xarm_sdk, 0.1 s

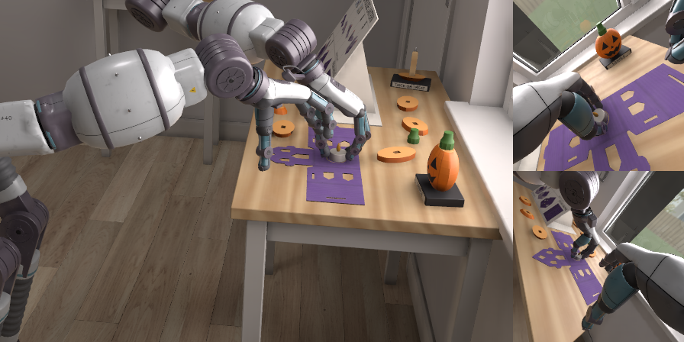R 719 -167 111, 24 14 -96, 72 64 28, 119, tips 21 -14 152, 30 130 154, 6 130 154. L 816 24 24, 2 0 -100, -100 0 -2, 31, tips 22 -31 153, 30 -83 155, 5 -82 154. Base. Camera 731 -1394 635, -6 90 -43, 100 9 5
right.set_servo_cartesian([719.5, -167.1, 110.8, 163.9, 3.1, 130.9])
right.set_gripper_position(850)
right.move_thumb(21.3, -13.6, 151.9)
right.move_index(29.9, 129.6, 153.6)
right.move_middle(5.8, 130.3, 154.5)
left.set_servo_cartesian([815.8, 23.8, 24.4, -179.1, -0.1, -89.8])
left.set_gripper_position(225)
left.move_thumb(21.7, -30.7, 153.3)
left.move_index(29.8, -83.0, 154.8)
left.move_middle(5.3, -82.1, 154.5)
base.move(0.0, 0.0, 0.0)

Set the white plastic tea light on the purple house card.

right.set_servo_cartesian([719.4, -167.0, 110.3, 163.9, 3.1, 130.9])
right.move_thumb(21.2, -13.5, 151.9)
right.move_index(30.0, 129.5, 153.6)
right.move_middle(5.7, 130.2, 154.5)
left.set_servo_cartesian([815.7, 24.0, 24.0, -179.1, -0.1, -89.8])
left.set_gripper_position(234)
left.move_thumb(21.7, -29.8, 153.3)
left.move_index(29.8, -84.0, 154.7)
left.move_middle(5.4, -82.4, 154.2)
base.move(0.1, 0.0, 0.0)
